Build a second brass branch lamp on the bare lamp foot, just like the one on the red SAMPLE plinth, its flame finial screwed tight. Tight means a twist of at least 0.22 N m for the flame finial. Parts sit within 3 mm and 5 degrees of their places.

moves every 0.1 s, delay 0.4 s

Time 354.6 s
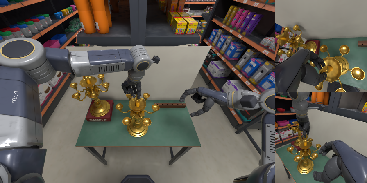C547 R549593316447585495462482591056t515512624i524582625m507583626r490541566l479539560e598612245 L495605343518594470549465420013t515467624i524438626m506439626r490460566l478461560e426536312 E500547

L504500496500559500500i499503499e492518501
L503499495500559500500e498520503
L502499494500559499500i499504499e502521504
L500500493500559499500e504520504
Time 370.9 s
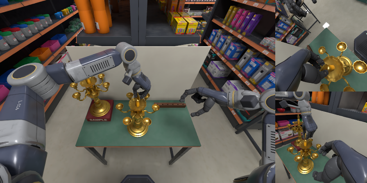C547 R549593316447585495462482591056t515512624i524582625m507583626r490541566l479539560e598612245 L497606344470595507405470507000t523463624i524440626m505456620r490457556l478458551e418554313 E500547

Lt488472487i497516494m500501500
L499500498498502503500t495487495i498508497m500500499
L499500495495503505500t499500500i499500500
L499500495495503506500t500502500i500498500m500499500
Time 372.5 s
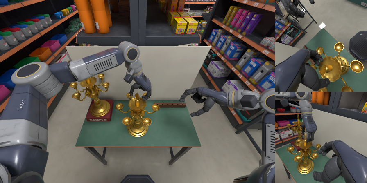C547 R549593316447585495462482591056t515512624i524582625m507583626r490541566l479539560e598612245 L496606343466594504407466511051t516486625i524417625m506422625r490459563l479461557e420554314 E500547

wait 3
L499494498
L499486498
L499480499
L499478499
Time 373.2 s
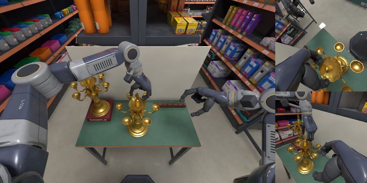C547 R549593316447585495462482591056t515512624i524582625m507583626r490541566l479539560e598612245 L496606343466594504407466511050t516486625i524420626m506421625r490459566l478461559e420554314 E500547

L498477498500499500500e501487499
L498477496500497500500e500484498
L495480493500492499500
L492486490500488498500
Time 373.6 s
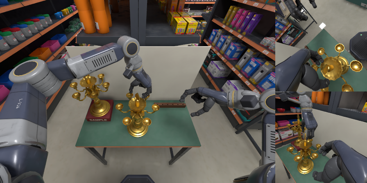C547 R549593316447585495462482591056t515512624i524582625m507583626r490541566l479539560e598612245 L496599343466594504407466510050t516486625i524420626m506421625r490459566l478461559e420552314 E500547

L487491486501483498500
L482495482501479497500
L479499480501476497500e468493483
L478504480500474497500e468491480
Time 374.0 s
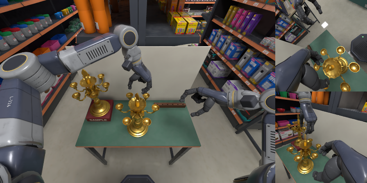C547 R549593316447585495462482591056t515512624i524582625m507583626r490541566l479539560e598612245 L495590341467594501406467502050t516486625i524420626m506421625r490459566l478461559e419546313 E500547

L477507481500474498500e471494480
L478507482500475498500e473496480
L482506484500478498500
L486505488500483499500
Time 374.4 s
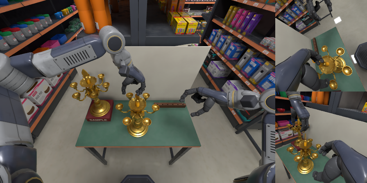C547 R549593316447585495462482591056t515512624i524582625m507583626r490541566l479539560e598612245 L488589334472596493409471471050t516486625i524420626m506421625r490459566l478461559e407543307 E500547

L491503492500490499500e490506493
L496501497
L499500499
hold
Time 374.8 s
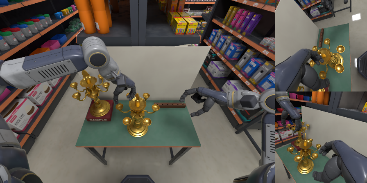C547 R549593316447585495462482591056t515512624i524582625m507583626r490541566l479539560e598612245 L479593327479597484424474441050t516486625i524420626m506421625r490459566l478461559e395541299 E500547

hold
hold
hold
hold
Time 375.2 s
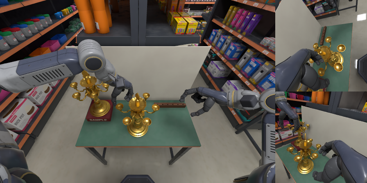C547 R549593316447585495462482591056t515512624i524582625m507583626r490541566l479539560e598612245 L478593325481597483427474437050t516486625i524420626m506421625r490459566l478461559e393542297 E500547

hold
hold
hold
hold
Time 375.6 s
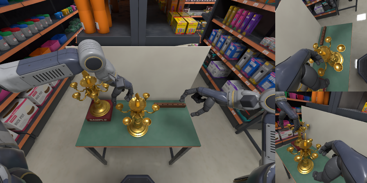C547 R549593316447585495462482591056t515512624i524582625m507583626r490541566l479539560e598612245 L478593325481597483427474437050t516486625i524420626m506421625r490459566l478461559e393542297 E500547

hold
hold
hold
hold
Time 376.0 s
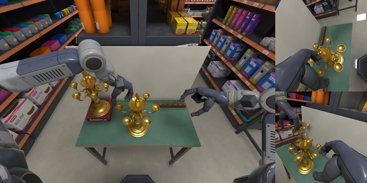C547 R549593316447585495462482591056t515512624i524582625m507583626r490541566l479539560e598612245 L478593325481597483427474437050t516486625i524420626m506421625r490459566l478461559e393542297 E500547

done
